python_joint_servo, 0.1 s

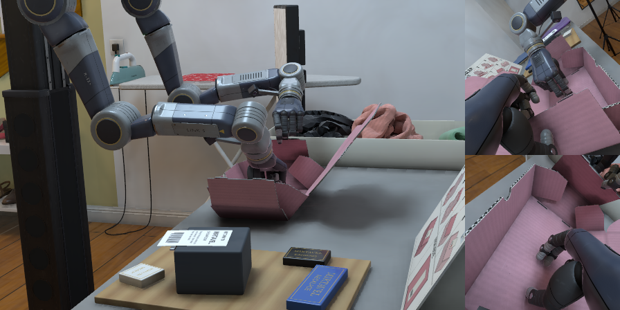R joints -19 28 15 61 30 -85 -88, 477 -23 777, 0 0 -100, -2 100 0, 42, tips 17 16 124, 24 74 125, 6 72 125, -10 43 58, -22 41 53. L joints 24 23 -10 74 63 -96 -86, 476 142 870, 7 -36 -93, -17 91 -37, 28, tips 16 -17 106, 16 -77 107, 6 -43 74, -10 -40 66, -21 -39 60. Torso joints 630. Base. Camera 954 -1438 1225, -35 91 -22, 94 35 -4
right.servo_j([-0.333, 0.486, 0.267, 1.057, 0.522, -1.488, -1.536])
right.gripper.move(0.042)
right.move_thumb(0.017, 0.016, 0.124)
right.move_index(0.024, 0.074, 0.125)
right.move_middle(0.006, 0.072, 0.125)
right.move_ring(-0.010, 0.043, 0.058)
right.move_little(-0.022, 0.041, 0.053)
left.servo_j([0.411, 0.404, -0.174, 1.286, 1.099, -1.680, -1.507])
left.gripper.move(0.028)
left.move_thumb(0.016, -0.017, 0.106)
left.move_index(0.016, -0.077, 0.107)
left.move_middle(0.006, -0.043, 0.074)
left.move_ring(-0.010, -0.040, 0.066)
left.move_little(-0.021, -0.039, 0.060)
torso.move(0.630)
base.move(0.000, 0.000, 0.000)

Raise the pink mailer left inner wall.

right.servo_j([-0.330, 0.481, 0.271, 1.024, 0.530, -1.467, -1.563])
right.gripper.move(0.027)
right.move_thumb(0.016, 0.025, 0.123)
right.move_index(0.024, 0.073, 0.125)
right.move_middle(0.006, 0.072, 0.124)
right.move_ring(-0.010, 0.042, 0.058)
right.move_little(-0.021, 0.040, 0.054)
left.servo_j([0.341, 0.388, -0.198, 1.306, 1.088, -1.605, -1.452])
left.move_thumb(0.017, -0.017, 0.106)
left.move_middle(0.006, -0.043, 0.073)
torso.move(0.629)
